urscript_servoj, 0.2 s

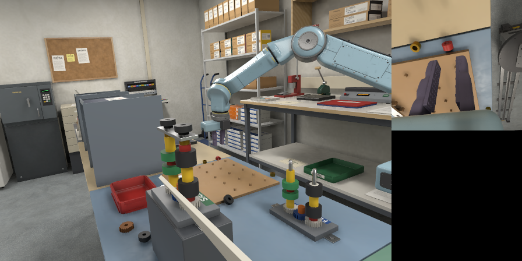R joints 57 56 12 67 -33 64 -148, 470 -524 74, 1 -9 -100, -100 1 -1, 22. Torso joints 533. Camera 981 324 344, -42 -88 -22, -89 45 -8
servoj([0.9969, 0.9737, 0.2124, 1.1643, -0.5812, 1.1210, -2.5914])
rq_move(179)
set_torso([0.533])

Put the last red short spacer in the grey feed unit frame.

servoj([0.9954, 0.9746, 0.2104, 1.1667, -0.5813, 1.1161, -2.5861])
rq_move(181)
